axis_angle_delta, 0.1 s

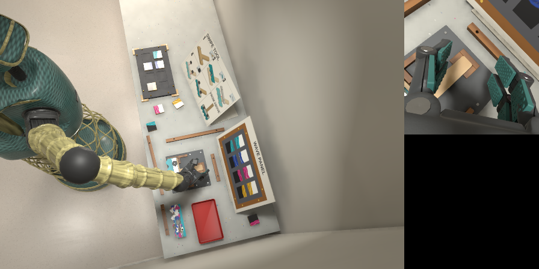R 722 -480 109, 52 34 -79, 52 -85 -2, 65. Base. Camera 552 -790 1601, 14 30 -94, 97 -24 7

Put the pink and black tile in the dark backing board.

position: 1.3 -5.4 -0.1; rotation: -0.15 0.00 -0.99 4.5
base: 0.0 0.0 0.0
